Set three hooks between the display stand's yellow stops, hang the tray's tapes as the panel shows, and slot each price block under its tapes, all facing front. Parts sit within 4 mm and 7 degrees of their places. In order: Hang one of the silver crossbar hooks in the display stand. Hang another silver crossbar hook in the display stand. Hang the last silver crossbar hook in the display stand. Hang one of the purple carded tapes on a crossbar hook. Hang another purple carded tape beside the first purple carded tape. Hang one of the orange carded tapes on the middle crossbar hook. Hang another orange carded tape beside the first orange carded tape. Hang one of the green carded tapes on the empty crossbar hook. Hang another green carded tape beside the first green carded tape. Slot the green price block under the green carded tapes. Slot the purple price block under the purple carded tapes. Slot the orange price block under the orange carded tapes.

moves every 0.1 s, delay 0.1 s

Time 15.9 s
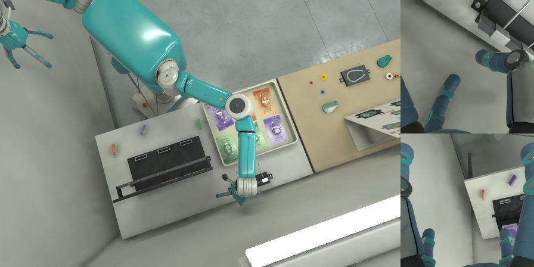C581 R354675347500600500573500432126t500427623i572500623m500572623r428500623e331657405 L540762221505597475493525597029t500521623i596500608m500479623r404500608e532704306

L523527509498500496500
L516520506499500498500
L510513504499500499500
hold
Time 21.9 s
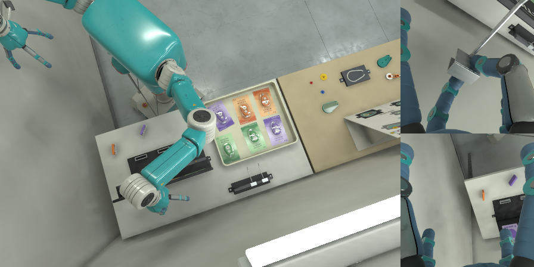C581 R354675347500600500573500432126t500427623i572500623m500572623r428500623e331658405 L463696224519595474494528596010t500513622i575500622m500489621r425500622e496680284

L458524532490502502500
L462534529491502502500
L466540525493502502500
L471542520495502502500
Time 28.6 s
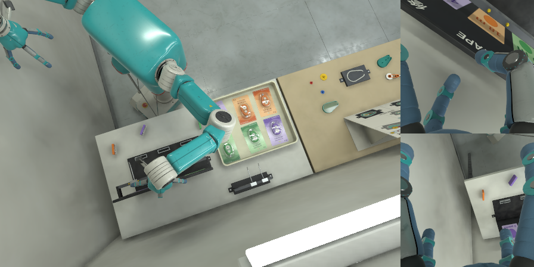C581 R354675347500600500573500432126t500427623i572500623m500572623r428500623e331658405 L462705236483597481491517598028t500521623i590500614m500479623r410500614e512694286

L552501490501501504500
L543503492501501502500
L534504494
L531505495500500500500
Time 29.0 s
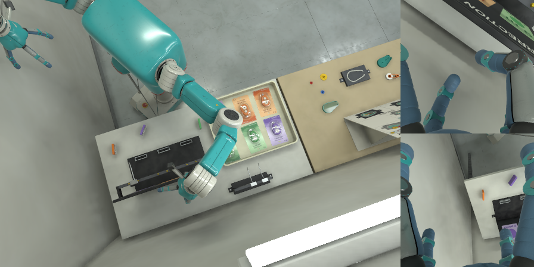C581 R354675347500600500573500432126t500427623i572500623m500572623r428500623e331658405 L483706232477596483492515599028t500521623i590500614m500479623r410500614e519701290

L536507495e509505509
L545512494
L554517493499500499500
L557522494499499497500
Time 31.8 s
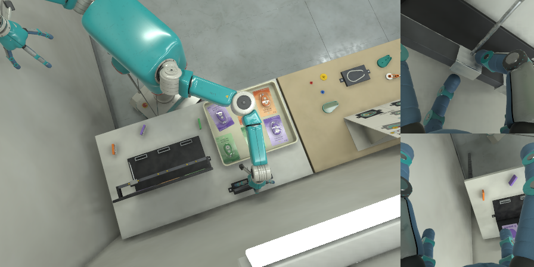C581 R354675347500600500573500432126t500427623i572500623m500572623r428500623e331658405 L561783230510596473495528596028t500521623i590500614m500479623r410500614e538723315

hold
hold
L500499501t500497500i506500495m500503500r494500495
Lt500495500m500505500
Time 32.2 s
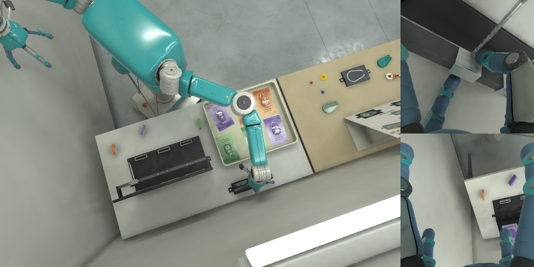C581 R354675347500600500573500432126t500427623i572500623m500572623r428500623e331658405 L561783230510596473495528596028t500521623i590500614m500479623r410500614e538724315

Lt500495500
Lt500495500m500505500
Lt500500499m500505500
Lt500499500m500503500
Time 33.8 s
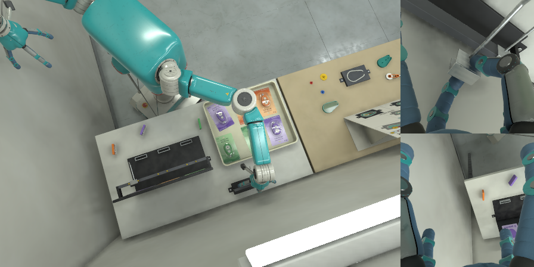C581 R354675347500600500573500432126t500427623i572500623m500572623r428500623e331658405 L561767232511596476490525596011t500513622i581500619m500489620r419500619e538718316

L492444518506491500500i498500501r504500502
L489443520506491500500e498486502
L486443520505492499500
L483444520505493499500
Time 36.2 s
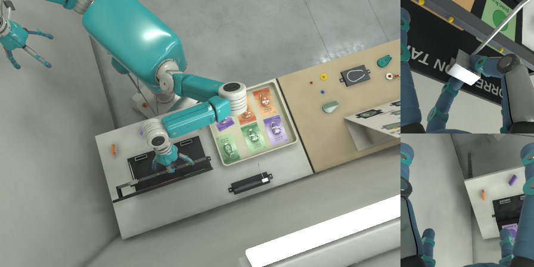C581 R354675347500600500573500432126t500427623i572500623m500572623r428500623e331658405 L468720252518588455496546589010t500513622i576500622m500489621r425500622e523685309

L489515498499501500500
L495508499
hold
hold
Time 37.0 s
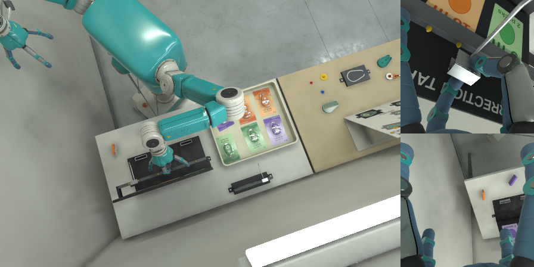C581 R354675347500600500573500432126t500427623i572500623m500572623r428500623e331658405 L464726251518587454497547588010t500513622i575500622m500489621r425500622e521686305

L483504494498498502500
L483507493498497503500
L488508495497497504500m500533473
L494508498e498501497
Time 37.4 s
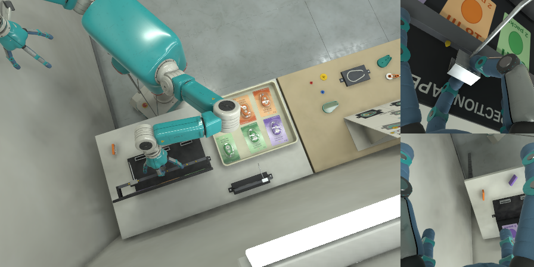C581 R354675346500600500573500432126t500427623i572500623m500572623r428500623e331658405 L457729248516586452492549587010t500513622i575500622m500489621r425500622e518692295

L499507500e499494503
L501504498e500495503
L501501496
L502499496506500502500
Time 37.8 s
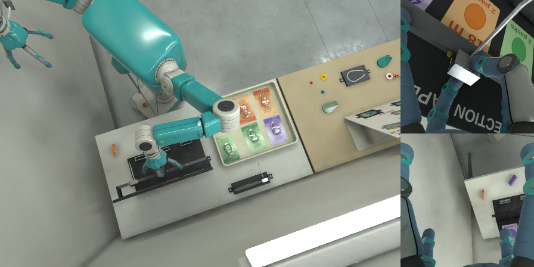C581 R354675347500600500573500432126t500427623i572500623m500572623r428500623e331657405 L457732247516586451491551586010t500513622i575500622m500489621r425500622e518691295

L502498496513500504500
L503498495515501505500
L503499495514501505500e498508493
L502501496510501503500e498507494
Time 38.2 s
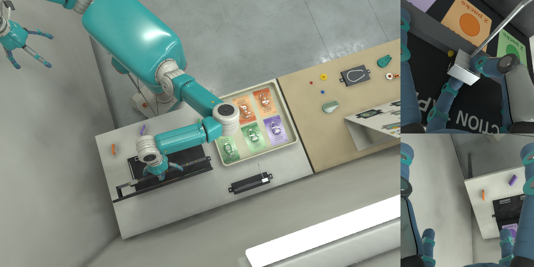C581 R354675347500600500573500432126t500427623i572500623m500572623r428500623e331657405 L457732246510594467489533594011t500513622i575500622m500489621r425500622e517694293

L502505497506501502500
L501507498503502501500
L501508498
L501510498499501499500
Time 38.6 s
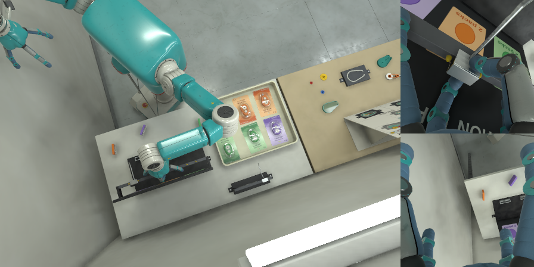C581 R354675347500600500573500432126t500427623i572500623m500572623r428500623e331658405 L457734246506597476490524596011t500512621i575500622m500488621r425500622e517696291

L501509499498501499500
hold
L501502499
Lm500535470
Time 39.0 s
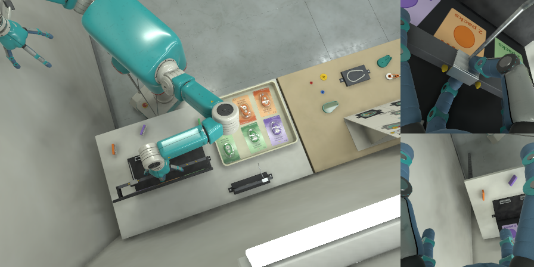C581 R354675347500600500573500432126t500427623i572500623m500572623r428500623e331658405 L457737246507597475491526596011t500512621i575500622m500487622r425500622e517694293

hold
L500499500500500500500
hold
hold
hold
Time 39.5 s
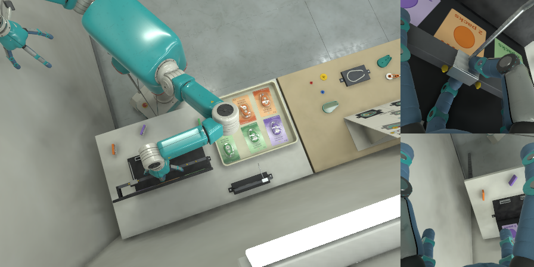C581 R354675347500600500573500432126t500427623i572500623m500572623r428500623e331658405 L457737246506597475491525596011t500512621i575500622m500487622r425500622e517694293

Lt500475481m500533473
Lt500488493m500517491
Lt500501500m500500501
Lt500502500m500499500
Lt500502500m500498500
Lt500503500m500497499
Lt500503500m500497499
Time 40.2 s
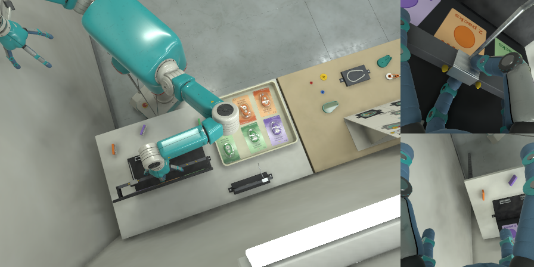C581 R354675347500600500573500432126t500427623i572500623m500572623r428500623e331658405 L457737246507597475491526596016t500514621i575500622m500485623r425500622e517694293

hold
L501499500
hold
hold
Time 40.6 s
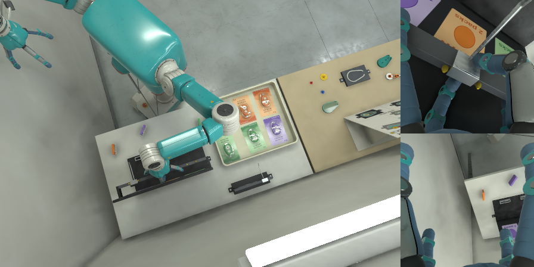C581 R354675347500600500573500432126t500427623i572500623m500572623r428500623e331658405 L457737246507597475491526596021t500517621i575500622m500482622r425500622e517694293

Lt500501501i510500495m500498501r490500495
L501498500t500502501i514500492m500497501r488500494
L501493502t500503501i515500491r486500492
L500486505t500503501i512500491r488500492
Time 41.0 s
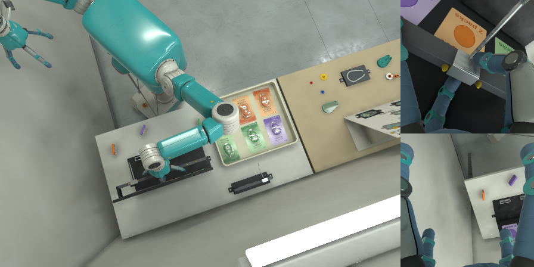C581 R354675347500600500573500432126t500427623i572500623m500572623r428500623e331658405 L458737246507597475491526596024t500519622i585500617m500481623r416500618e517694293

L499478507r491500493e498497500
L498473509i505500495r494500495e496489505
L503467508500497501500i503500497r497500497e497486509
L511461505501494503500r497500497
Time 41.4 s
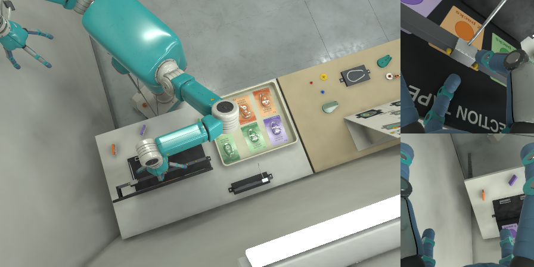C581 R354675347500600500573500432126t500427623i572500623m500572623r428500623e331658405 L457727248507597475491526596028t500521623i594500610m500480623r407500611e517691294

L524461499501492504500e504487517
L537464492502490505500r498500498e508487523
L547471487502490505500e510492522
L554480484502491505500e511497518
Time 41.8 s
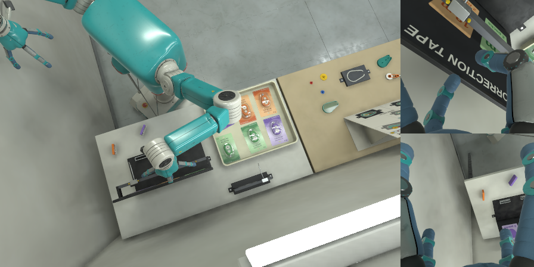C581 R354675347500600500573500432126t500427623i572500623m500572623r428500623e331658405 L469711247503597478476522595028t500521623i595500609m500479623r407500612e518686302

L558489482502493504500i501500500r498500498e510499516
L559497482501494503500r498500498
L558505483500494502500
L557511484500494501500r498500498
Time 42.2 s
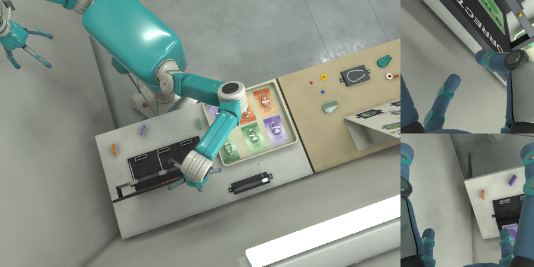C581 R354675347500600500573500432126t500427623i572500623m500572623r428500623e331658405 L494708239498598480465518592028t500521623i597500608m500479623r409500613e523685309

L557517486500494500500
L555522488500495499500
L552528490499495499500
L550533492498495499500r496500497
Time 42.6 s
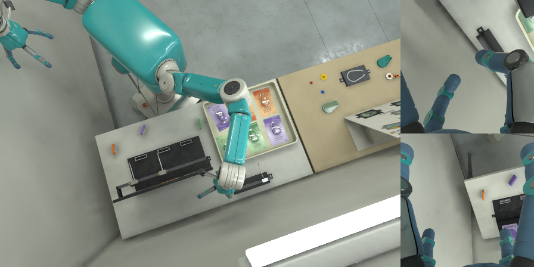C581 R354675347500600500573500432126t500427623i572500623m500572623r428500623e331658405 L519717233499598481457517589028t500521623i596500608m500479623r410500614e526687312

L548536495498496498500
L546538497498496497500
L543541499498496497500r497500497
L541543501498497498500r497500497
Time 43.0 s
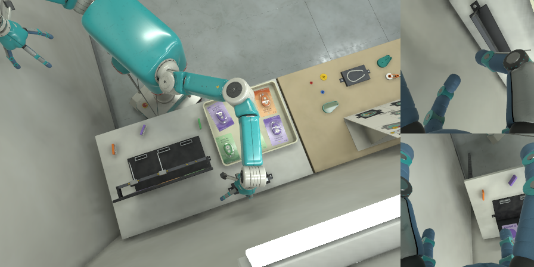C581 R354675347500600500573500432126t500427623i572500623m500572623r428500623e331658405 L540734231503597478452521585028t500521623i596500608m500479623r407500611e529690314

L540544503498497498500r497500497
L540545503498497497500
L538546504498498497500
L537545505498499497500
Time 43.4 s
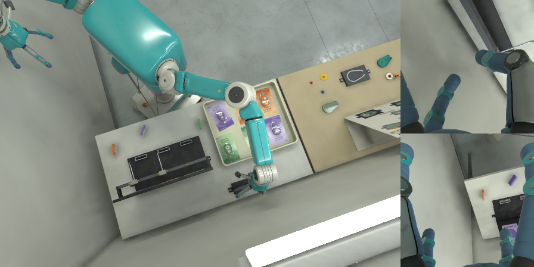C581 R354675347500600500573500432126t500427623i572500623m500572623r428500623e331658405 L557754232507597475449525583028t500521623i596500608m500479623r407500611e531694315

L533540505498499498500
L529533505
L523525503499499499500
L517518502
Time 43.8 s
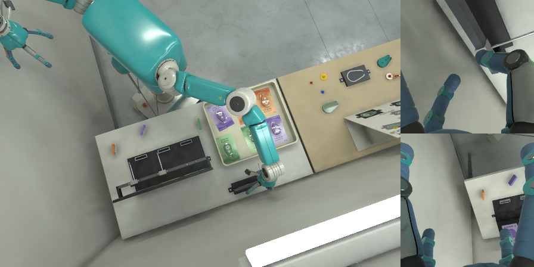C581 R354675347500600500573500432126t500427623i572500623m500572623r428500623e331658405 L571771234509596473449528581028t500521623i596500608m500479623r407500611e533701311

L510510502
hold
hold
L500510502501499500500
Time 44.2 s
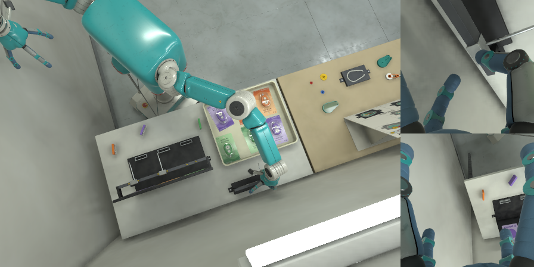C581 R354675347500600500573500432126t500427623i572500623m500572623r428500623e331658405 L575775234510595472449529581028t500521623i596500608m500479623r407500611e533704309

L500521504502499500500
L499521502
L500514501
L500506501
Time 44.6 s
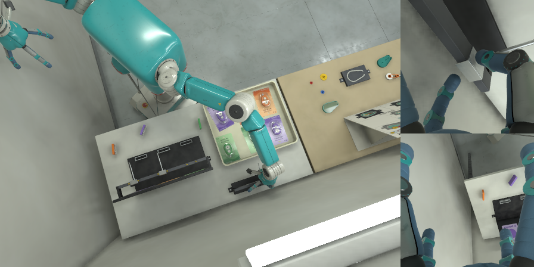C581 R354675347500600500573500432126t500427623i572500623m500572623r428500623e331658405 L574783235510596474448528581028t500521623i596500608m500479623r407500611e533706307

hold
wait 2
Lt500492500m500504500
Lt500490500
L500499500t500495500m500505500
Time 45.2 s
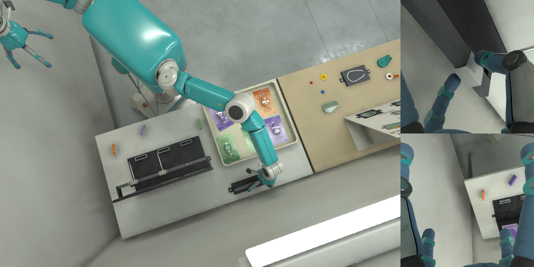C581 R354675347500600500573500432126t500427623i572500623m500572623r428500623e331658405 L574784235510596474448528581023t500518623i596500608m500481623r407500611e533707307

Lt500501500m500505500
Lm500505500
Lt500499500m500503500
Lt500486493i498500501m500516490r498500498
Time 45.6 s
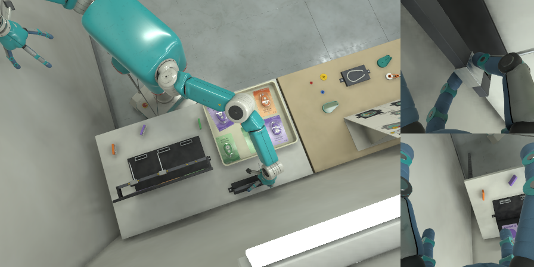C581 R354675347500600500573500432126t500427623i572500623m500572623r428500623e331658405 L574784235510596474448528581017t500517623i596500608m500486623r407500611e533707307

Lt500476486i496500504m500528479r501500501
Lt500473481i495500504m500532473r504500503
Lt500474481i495500504m500533472r505500504
Lt500473479i495500504m500535468r505500504
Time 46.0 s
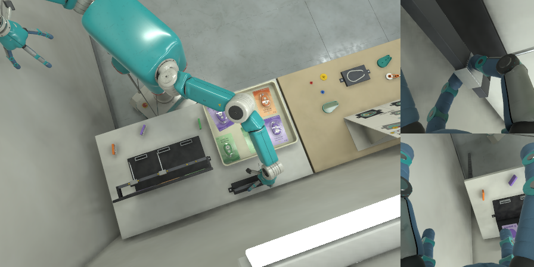C581 R354675347500600500573500432126t500427623i572500623m500572623r428500623e331658405 L574784235510596474448527581012t500513622i592500612m500488622r410500614e533707306

L501496500t500473479i495500504r505500504
L501492500i494500504m500536466r503500502
L501486500t500473479i494500504r502500501
L500480499i494500504
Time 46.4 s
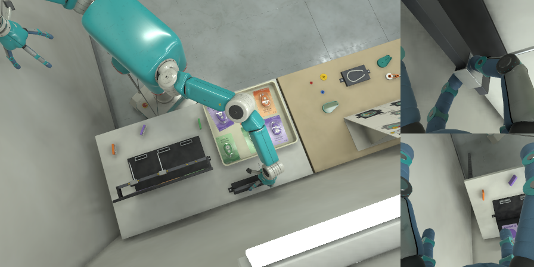C581 R354675347500600500573500432126t500427623i572500623m500572623r428500623e331658405 L574782235510596474449527581011t500513622i586500616m500488622r415500617e533706307

L499475499i494500503r502500501
L495469500500502503500m500535467r504500502
L489464503501506506500
L482458504501509508500i496500502m500535469r505500502
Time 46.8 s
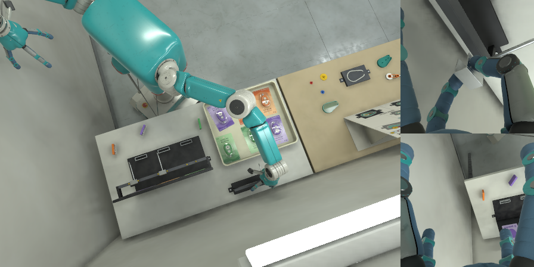C581 R354675347500600500573500432126t500427623i572500623m500572623r428500623e331658405 L572771235506596474450525583011t500513622i579500620m500489621r417500619e533703310

L476452506501510509500i496500502r505500502
L470450508501510509500
L468451511500509509500r504500502
L467451514500508509500
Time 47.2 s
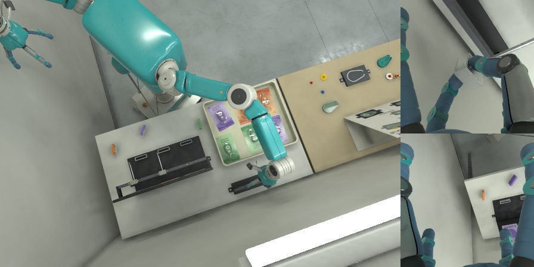C581 R354675347500600500573500432126t500427623i572500623m500572623r428500623e331658405 L560750238490596476460518590011t500513622i576500622m500489621r423500621e533699315

L467452516500508507500
L466453517500506506500
L465455519499504505500
L468460520499503503500
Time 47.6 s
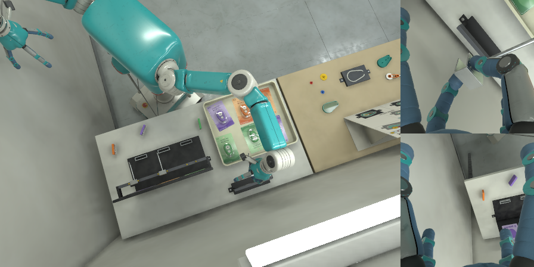C581 R354675347500600500573500432126t500427623i572500623m500572623r428500623e331658405 L545730245478595477467515593010t500513622i576500622m500489621r425500622e533693323

L472467520499501502500e506507517
L475472518e514526509
L475474519498498500500e515533503
L471474523497496498500e512532500
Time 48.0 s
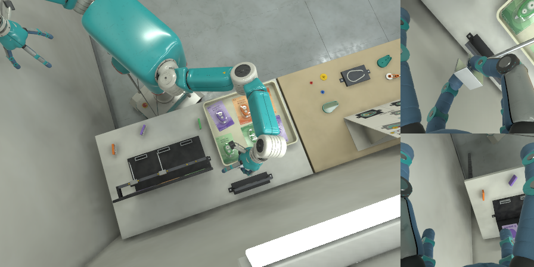C581 R354675347500600500573500432126t500427623i572500623m500572623r428500623e331658405 L533715253476594475468516593010t500513622i576500622m500489621r425500622e536696331

L467475527496494495500t500472478e508525498
L463481527495491492500e505518497
L461491524495489491500e503512497
L461503517495488490500e502507498
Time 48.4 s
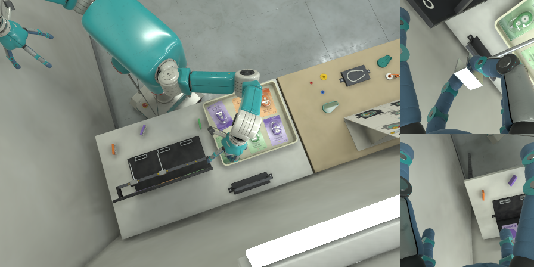C581 R354675347500600500573500432126t500427623i572500623m500572623r428500623e331658405 L518707264490594466460527588010t500512622i576500622m500488621r425500622e540707331

L462515508495488490500e500500499
L462527498495490491500e499497497
L464533491495492492500e497494492
L470531487496495494500e496493489
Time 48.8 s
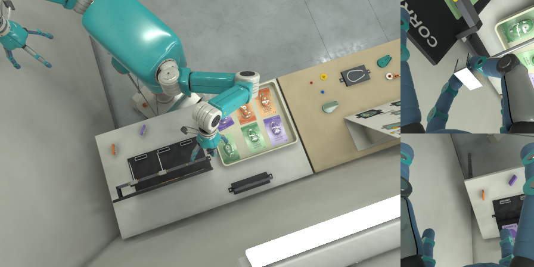C581 R354675347500600500573500432126t500427623i572500623m500572623r428500623e331658405 L502715266511590458452541577010t500512622i576500622m500488621r425500622e540708330

L477525487497497497500e496494488
L485518490
L491512493499499500500
L496506497
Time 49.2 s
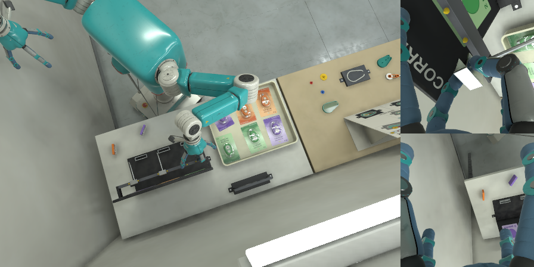C581 R354675347500600500573500432126t500427623i572500623m500572623r428500623e331658405 L493726261517588455450547573010t500512622i576500622m500488621r425500622e538705325

L498500499
L500498500
Lm500534470
hold
hold
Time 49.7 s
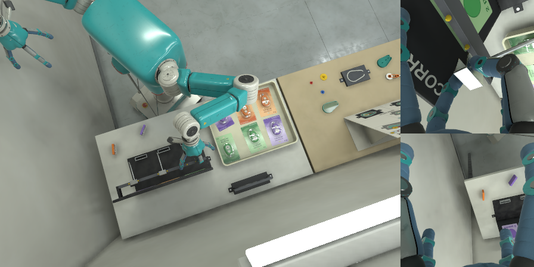C581 R354675347500600500573500432126t500427623i572500623m500572623r428500623e331658405 L492727260517588455450547573010t500512622i576500622m500488621r425500622e538705324

L492501498499502499500
L481504494498504497500
L480506493498506497500
L486506495498506497500
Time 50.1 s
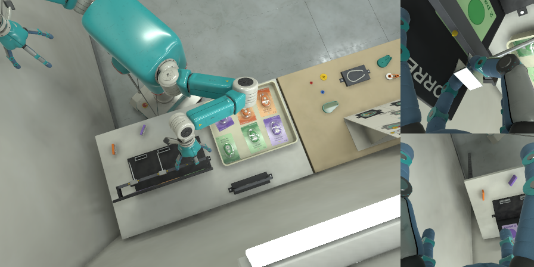C581 R354675347500600500573500432126t500427623i572500623m500572623r428500623e331658405 L487728258518586453455550574010t500512622i576500622m500488621r425500622e537704321

L494507498498504498500
L498508500499502499500
L501505499
L502502497
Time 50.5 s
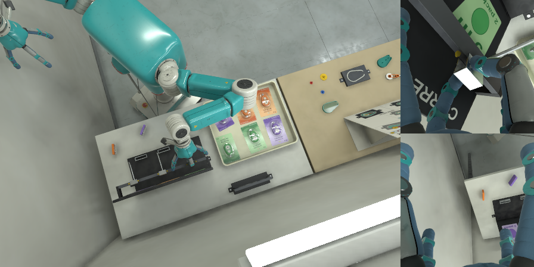C581 R354675347500600500573500432126t500427623i572500623m500572623r428500623e331658405 L484732257518585450460552575010t500512622i576500622m500488621r425500622e536703319

L502499496505500502500
L502498495511499504500
L502498495515498505500
L502499494515498506500
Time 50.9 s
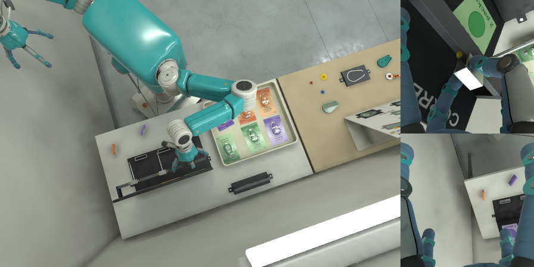C581 R354675347500600500573500432126t500427623i572500623m500572623r428500623e331658405 L485732256514591460457542580010t500513622i576500622m500489621r425500622e535702317

L502501495512498505500t500471477m500534471
L502503496508497503500
L501507497504497501500e499503495
L501509497501497501500
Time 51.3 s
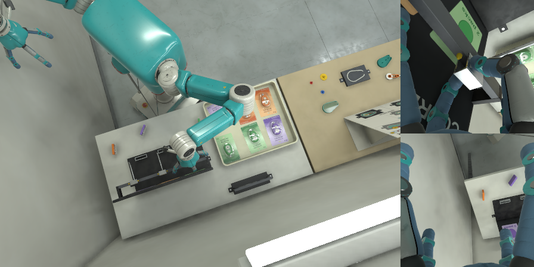C581 R354675347500600500573500432126t500427623i572500623m500572623r428500623e331658405 L485733255510597477452525584011t500513622i576500622m500489621r425500622e534701313

L501509498
L501509499499498500500
L501508499
hold
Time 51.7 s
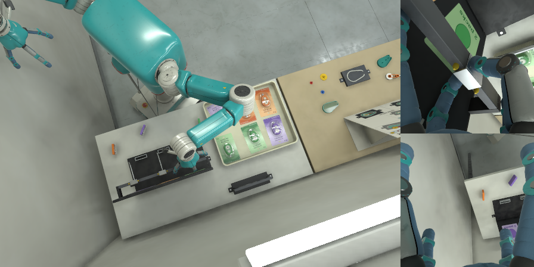C581 R354675347500600500573500432126t500427623i572500623m500572623r428500623e331658405 L485737255510597477450525583011t500512621i576500622m500488621r425500622e534702313

hold
Re502498502 L501500499500500500500
hold
hold
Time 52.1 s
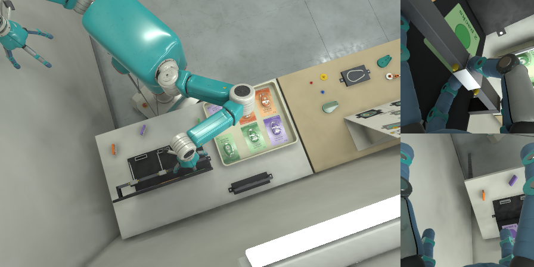C581 R354675347500600500573500432126t500427623i572500623m500572623r428500623e331658405 L485737255510597477450524583011t500512621i576500622m500488621r425500622e534702313

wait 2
L501499500500500500500
hold
Lt500473478m500536469
hold
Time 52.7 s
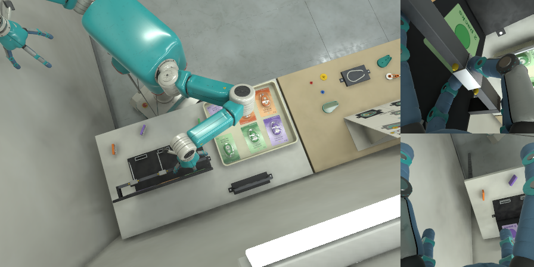C581 R354675347500600500573500432126t500427623i572500623m500572623r428500623e331657405 L485737255509597478450524583011t500512621i576500622m500488622r425500622e534702313

L501499500500500500500
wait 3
Lt500479486m500527480
Lt500493497m500509496
Lt500501500m500499500
Lt500502500m500498500
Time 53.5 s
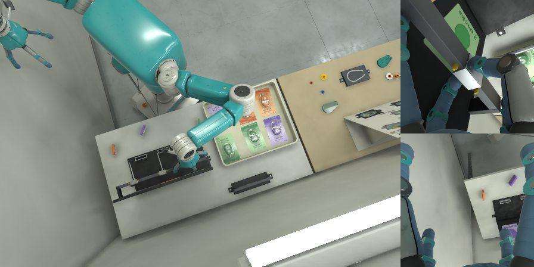C581 R354675347500600500573500432126t500427623i572500623m500572623r428500623e331657405 L485737255509597478450524583012t500512622i576500622m500487622r425500622e534702313

Lt500503499m500498499
Lt500503499m500497499
L500499501t500503500m500497500
hold
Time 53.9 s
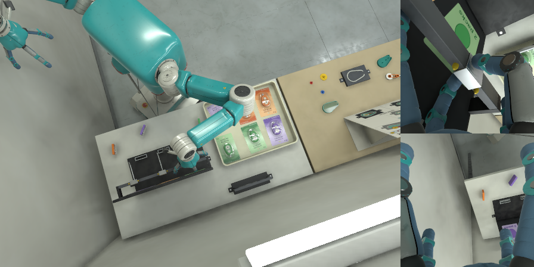C581 R354675347500600500573500432126t500427623i572500623m500572623r428500623e331657405 L485737255509597478450524583018t500516621i576500622m500484621r425500622e534702313

hold
L500500500499499500500i501500499r499500499
L500499499t500501501i511500494m500498501r489500494
L500493502499500499500t500502501i514500492m500497501r488500494
